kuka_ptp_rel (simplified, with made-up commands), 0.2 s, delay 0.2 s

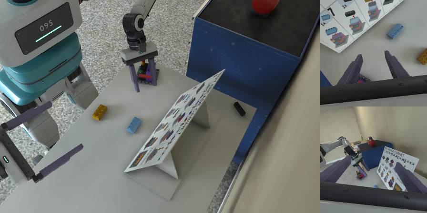R joints 32 49 -2 97 -49 81 -32, 457 -198 1127, 11 99 -7, 92 -13 -37, 128. L joints 103 67 -115 141 -117 64 56, 383 207 864, 36 -15 -92, -39 -92 0, 64. Torso joints 321. Base. Camera 900 -369 1824, -35 46 -82, 76 65 4

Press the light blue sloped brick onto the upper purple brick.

R: PTP_REL {A1 -0.02, A2 0.00, A3 0.03, A4 -0.05, A5 0.03, A6 0.04, A7 -0.04}
L: PTP_REL {A1 -2.06, A2 -9.47, A3 2.61, A4 -5.82, A5 2.80, A6 3.37, A7 10.61}
L: GRIP(87.0)
